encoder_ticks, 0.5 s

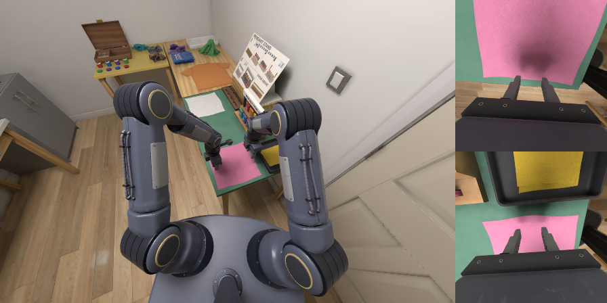R joints -28 61 -24 83 2 44 76, 534 -79 57, 0 0 -100, -89 -45 0, 43. L joints -16 49 -5 106 -29 33 -26, 445 110 56, 0 0 -100, -89 -45 0, 44. Torso joints 555. Base. Head 5 55. Camera 46 7 758, 57 5 -82, 9 -100 0
1728,2746,1770,2988,2076,2545,2916,43,1871,2600,1987,3249,1717,2429,1751,44,555,0,0,2048,2106,2673

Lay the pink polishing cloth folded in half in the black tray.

1751,2780,1780,2976,2082,2518,2906,43,1878,2644,1976,3236,1707,2395,1757,44,555,0,0,2048,2106,2672
